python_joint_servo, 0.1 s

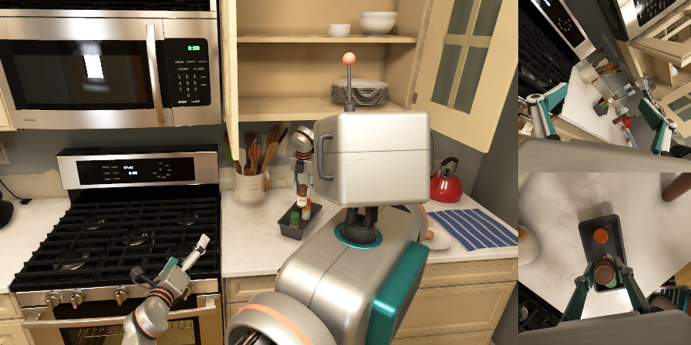R joints 131 71 -125 103 -123 115 70, 488 -528 185, 3 -14 -99, -99 -16 0, 42. L joints 22 53 -31 130 -89 21 5, 499 99 248, 46 -89 5, -66 -30 69, 144. Torso joints 345. Camera -154 586 875, 56 -71 -43, -78 -63 1
right.servo_j([2.287, 1.233, -2.180, 1.794, -2.145, 2.013, 1.226])
right.gripper.move(0.042)
left.servo_j([0.377, 0.931, -0.534, 2.276, -1.557, 0.369, 0.087])
left.gripper.move(0.144)
torso.move(0.345)

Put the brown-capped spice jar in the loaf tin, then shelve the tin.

right.servo_j([2.283, 1.235, -2.179, 1.796, -2.145, 2.008, 1.230])
right.gripper.move(0.030)
left.servo_j([0.382, 0.925, -0.542, 2.274, -1.563, 0.371, 0.075])
